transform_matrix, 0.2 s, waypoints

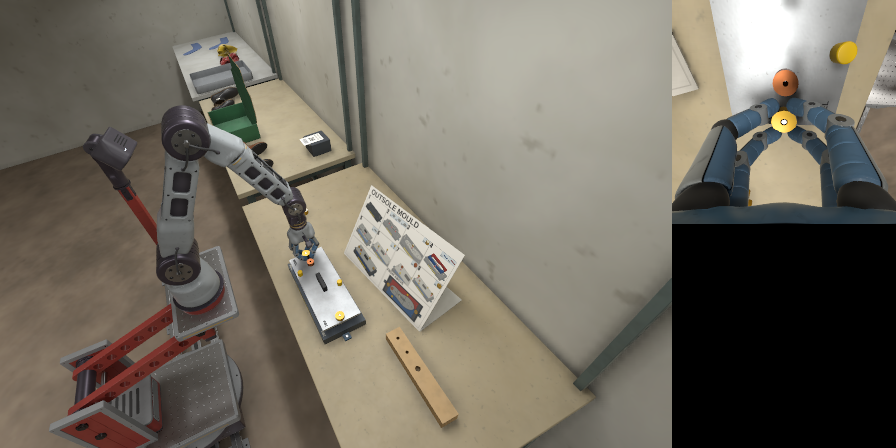R 686 -19 80, 0 1 -100, -100 -7 0, 7, tips 19 -12 147, 18 11 146, -18 12 146, -18 -11 146. Base. Camera 539 -878 1035, 22 68 -69, 91 -41 -11
matrix: 0.073 -0.997 0.003 0.686 -0.997 -0.073 0.013 -0.019 -0.013 -0.004 -1.000 0.080; gripper: 0.007; thumb: 0.019 -0.012 0.147; index: 0.018 0.011 0.146; middle: -0.018 0.012 0.146; ring: -0.018 -0.011 0.146
base: 0.000 0.000 0.000

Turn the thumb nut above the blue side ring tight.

matrix: 0.116 -0.993 0.003 0.686 -0.993 -0.116 0.013 -0.019 -0.013 -0.004 -1.000 0.087; gripper: 0.020; thumb: 0.019 -0.018 0.147; index: 0.018 0.018 0.146; middle: -0.018 0.017 0.147; ring: -0.018 -0.017 0.147
